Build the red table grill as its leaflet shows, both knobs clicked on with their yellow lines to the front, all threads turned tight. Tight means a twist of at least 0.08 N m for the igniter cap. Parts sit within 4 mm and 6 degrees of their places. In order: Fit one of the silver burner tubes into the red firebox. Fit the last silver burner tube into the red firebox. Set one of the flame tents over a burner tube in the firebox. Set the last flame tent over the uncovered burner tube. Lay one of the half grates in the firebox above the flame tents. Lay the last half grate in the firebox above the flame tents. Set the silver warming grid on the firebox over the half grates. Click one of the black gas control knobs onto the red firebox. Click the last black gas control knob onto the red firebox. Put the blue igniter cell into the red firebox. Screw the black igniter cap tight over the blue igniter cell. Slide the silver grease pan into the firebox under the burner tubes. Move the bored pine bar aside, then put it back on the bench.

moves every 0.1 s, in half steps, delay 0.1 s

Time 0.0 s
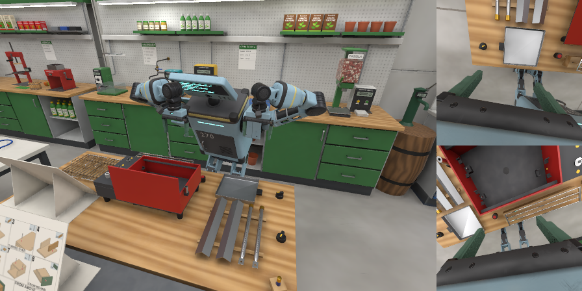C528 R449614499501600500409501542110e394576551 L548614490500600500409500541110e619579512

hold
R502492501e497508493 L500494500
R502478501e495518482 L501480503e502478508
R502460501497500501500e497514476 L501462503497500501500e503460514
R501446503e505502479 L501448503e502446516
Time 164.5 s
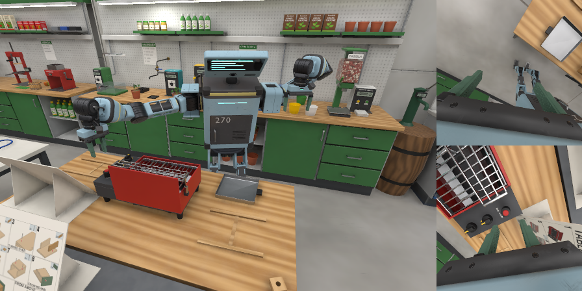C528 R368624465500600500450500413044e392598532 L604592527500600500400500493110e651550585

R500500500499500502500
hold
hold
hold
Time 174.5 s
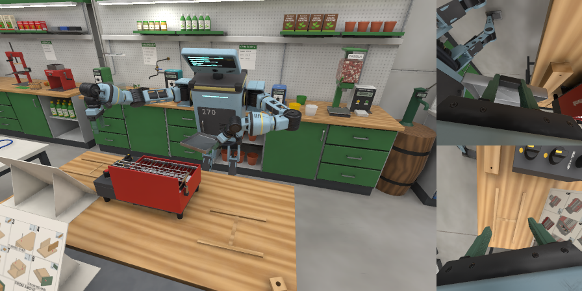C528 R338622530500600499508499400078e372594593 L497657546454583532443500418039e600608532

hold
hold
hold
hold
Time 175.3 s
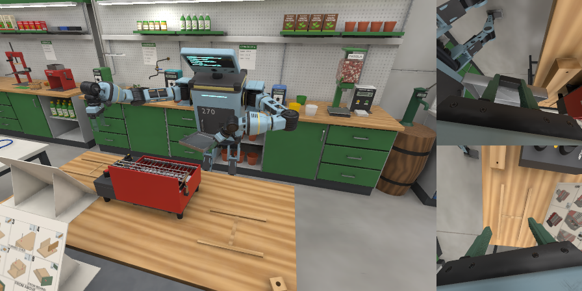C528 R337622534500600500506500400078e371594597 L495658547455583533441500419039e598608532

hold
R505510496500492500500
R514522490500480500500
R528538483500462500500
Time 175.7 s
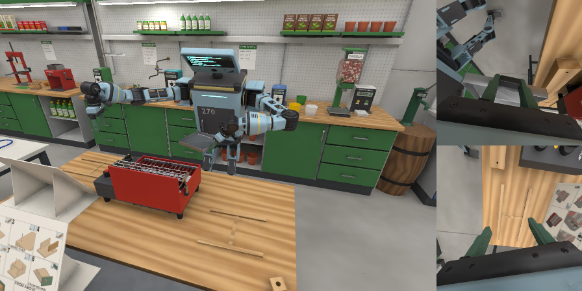C528 R337622534500600500508500400078e371595597 L495658547455583533441500419039e598608532

R540550481500448500500
R556556482500436500500e492532516
R565556486500430500500e488530521
R573552492500428500500
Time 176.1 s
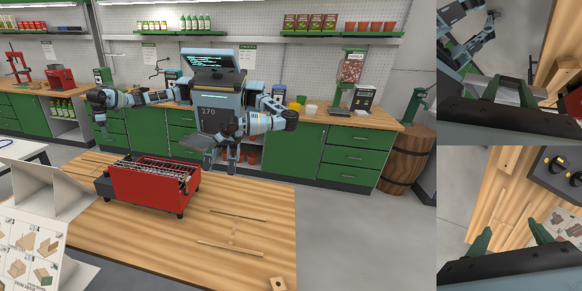C528 R346632530500600500544500410078e370601599 L495658547455583533441501419039e598608532

R577550497501428498500
R578544500501428498500
R579544501501428498500
R581542502500428500500
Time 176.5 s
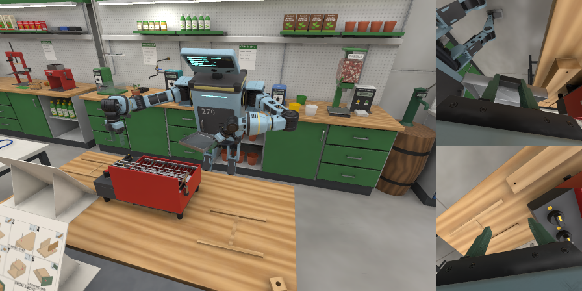C528 R362643529500600500584500446078e368608603 L495658547455583533441500419039e598608532

R583540503500428500500
R584538501501430498500
R582538500501430498500
R580538499500428500500
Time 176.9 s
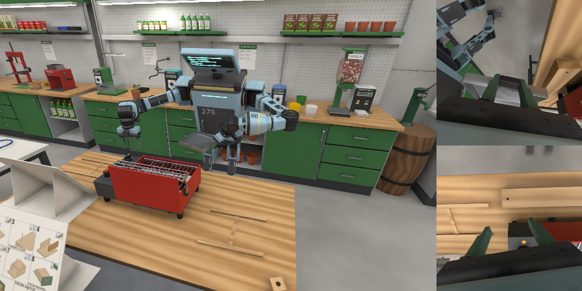C528 R380652529499600500600501497078e369613604 L495658547455583533441500419039e598608532

R580540499500428500500
R582538497501428498500
R580538496501428498500
R578538495500428500500
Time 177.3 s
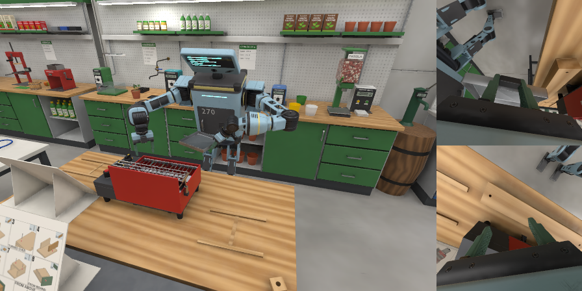C528 R397660529500600500587500549078e372617601 L495658547455583533441500419039e598608532

R577540494500430500500
R575538493501434498500
R567532495501440498500
R548522497498456499500
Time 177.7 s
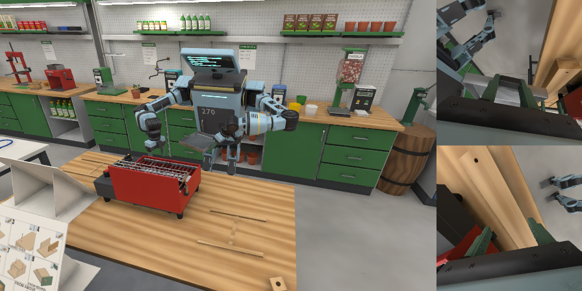C528 R414669528500600500550500586078e377621595 L495658547455583533441500419039e598608532

R528514498498474499500
R513506499500488500500
hold
hold
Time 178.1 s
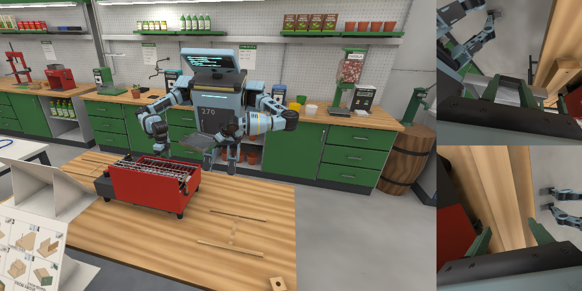C528 R421672527500600500529500596078e380623592 L495658547455583533441500419039e598608532

hold
hold
hold
R499500502
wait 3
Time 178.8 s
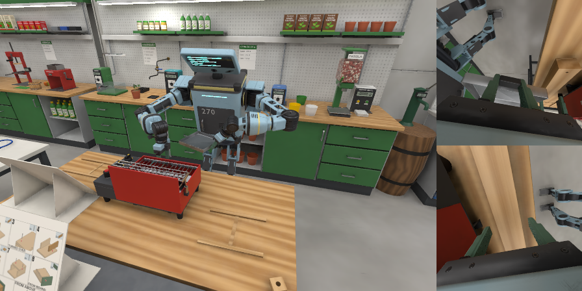C528 R421672527500600500529500596078e380623592 L495658547455583533441500419039e598608532

R500508500
R501516498
R499528497
R499536497
R500542500
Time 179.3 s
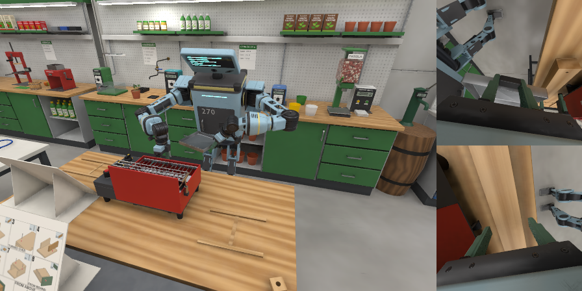C528 R421676527500600500529500596078e380624592 L495658547455583533441500419039e598608532

R500538500
R500530500
R500520500
R500510500
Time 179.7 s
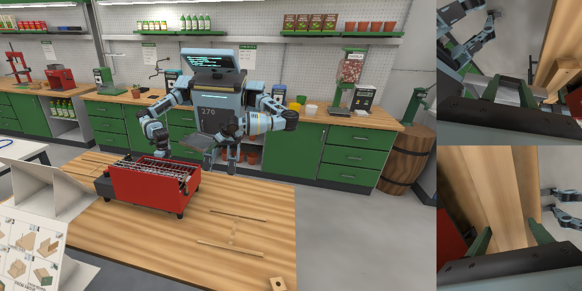C528 R421684527500600500529500596078e381628593 L495658547455583533441500419039e598608532

hold
hold
R500500500500500500468
hold
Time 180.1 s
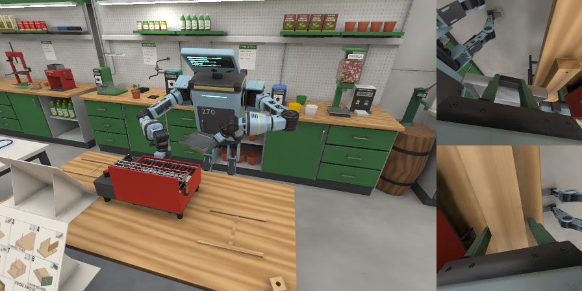C528 R421685527500600500529500596078e381628593 L495658547455583533441500419039e598608532

hold
hold
hold
hold
R500488500
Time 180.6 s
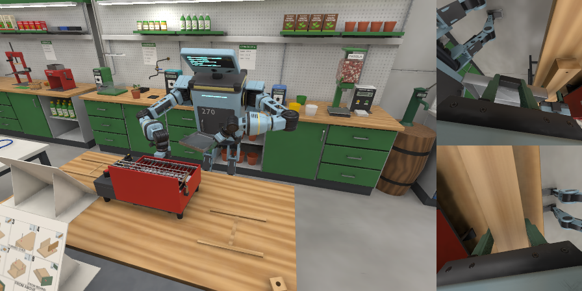C528 R421685527500600500529500596060e381628593 L495658547455583533441500419039e598608532

R492476504
R462470513
R427476525
R403478536
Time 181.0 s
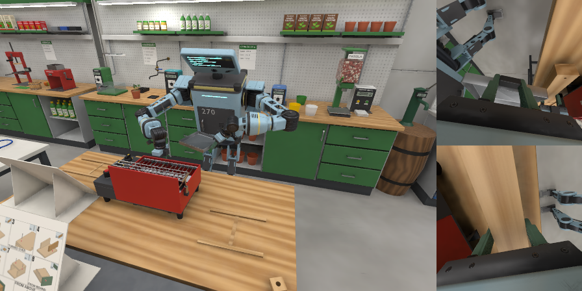C528 R416681529500600500529500596060e379626595 L496658547455583533441500419039e598608532

R393480541 L499500502
R388482540 L495504504502492501500
R390486541 L488508507502482501500
R388486540 L475514512502466501500
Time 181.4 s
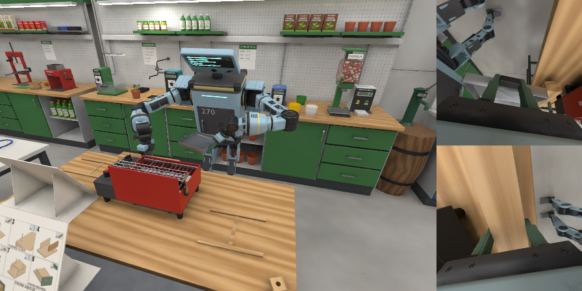C528 R392678537500600500529500596060e369622609 L495658548453583531445501416039e598608532

R390488541 L463520516502452501500
R395492540 L458524520502446501500e470530494
R403494536 L458524520502444501500e460542495
R407494533 L458524520500440500500
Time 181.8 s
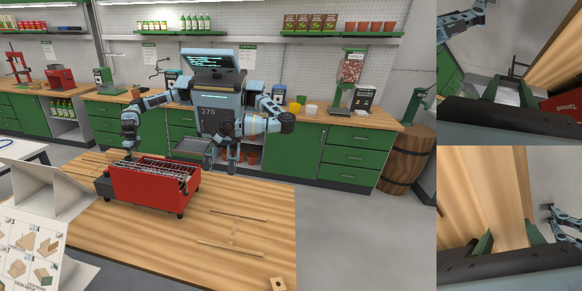C528 R369676546500600500529500596060e363617622 L487663551446583512479500402039e594612531

R413496532 L456526518500438500500
R429496526 L453528519502436501500
R452496518 L452530518501432503500
R474494509 L452530518499430502500e382574517
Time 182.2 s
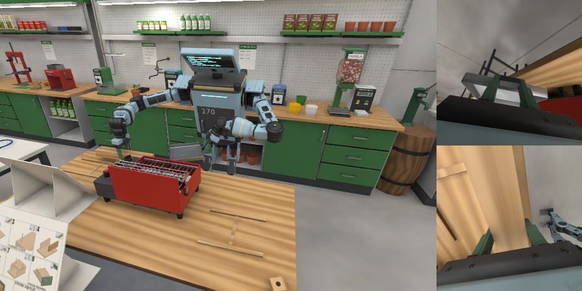C528 R352676552500600500529500596060e361614628 L477669554446583485528500404039e579625530

R491496503 L450532517500430500500e375568526
L449532511500432500500e374548533
R500496500 L449534507498430499500e372516529
L451532501497434501500e376486522
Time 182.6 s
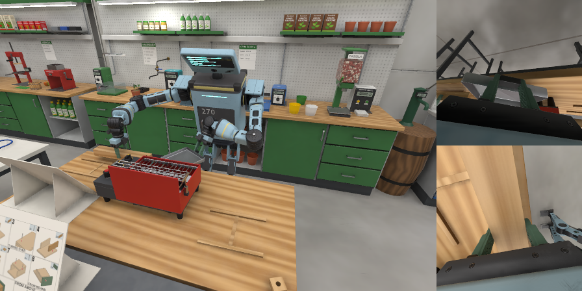C528 R349676552500600500529500596060e360614629 L466676557462583459573500432039e554639535

L453530495497440501500e389472521
L462524491499450502500e414468519
L474514492499466502500e442470514
L486506495499484502500e468480505
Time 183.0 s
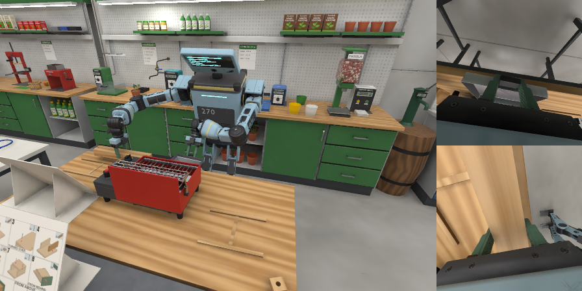C528 R349676552500600500529500596060e360614629 L456682556482582446595499468039e530635539

L497502498e487492501
hold
L500496500497500501500
hold
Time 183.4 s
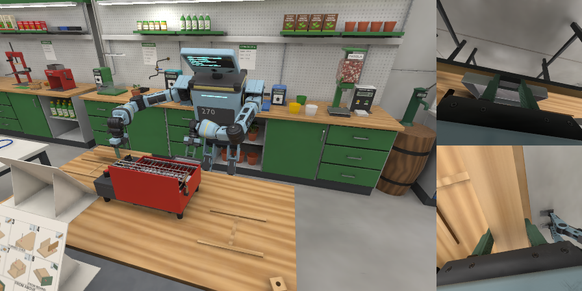C528 R349676552500600500529500596060e360614629 L455683555484582445596500472039e526632540

hold
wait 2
R503496499
hold
hold
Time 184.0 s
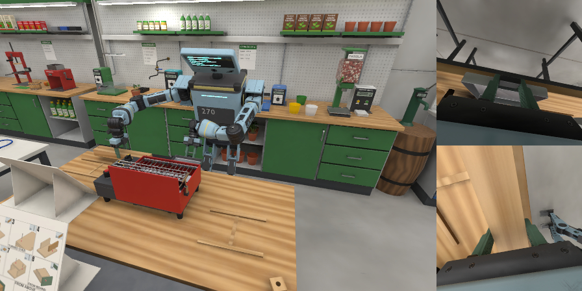C528 R350676552500600500529500596060e360614629 L455683555485582445596499472039e526632540

hold
L498500492494498501500e494490498
L495500482493498500500e491480496
L491500474494498501500e491470492
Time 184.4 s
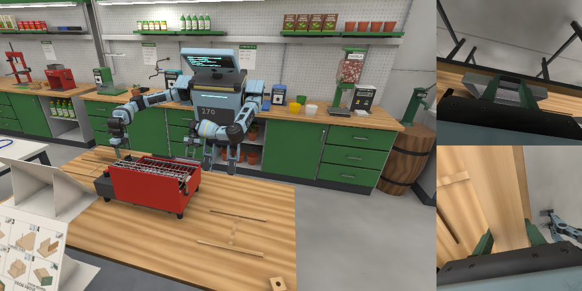C528 R350676552500600500529500596060e360614629 L455683554485581444596499473039e526631540

L491498467494498501500e492462487
L490498464e495460487
L490498462e501470488
L487498455e507482490
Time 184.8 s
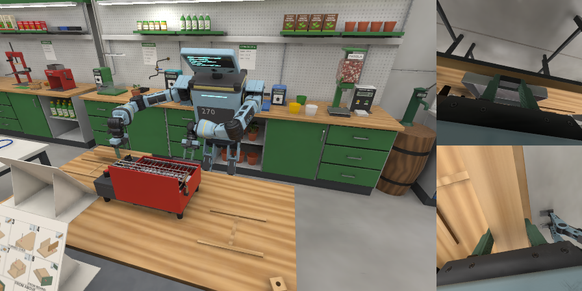C528 R350676552500600500529500596060e360614629 L453683547485580442596498474039e524624538

L486500447e508490491
L481498436e508488491
L478498429e507488493
L479496425e506488495
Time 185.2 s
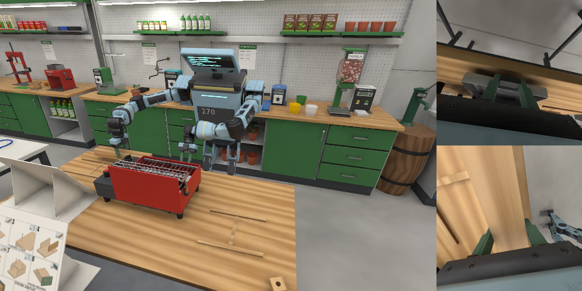C528 R350676552500600500529500596060e360614629 L449683535486580442596498474039e526621536

L479496425e503490495
L477498427e499492497
L479500428e494494501
L479496428496500502500
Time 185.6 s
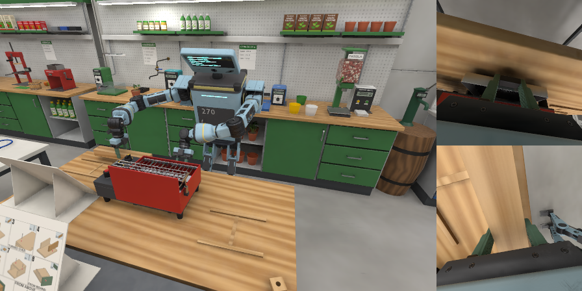C528 R350676552500600500529500596060e360614629 L445683519486580442596498474039e526619535

L478496432
L484498448
L489498463
L492498473
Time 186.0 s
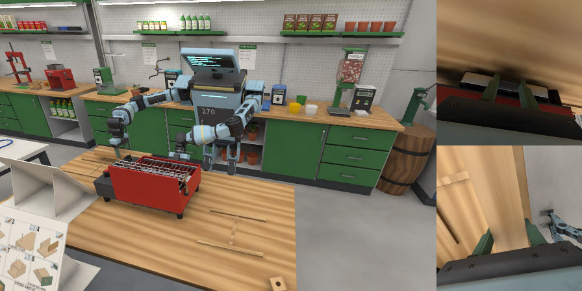C528 R350676552500600500529500596060e361614629 L441683505485580442596499474039e524619536

L493500478
L495500479
L495500479
L495500482
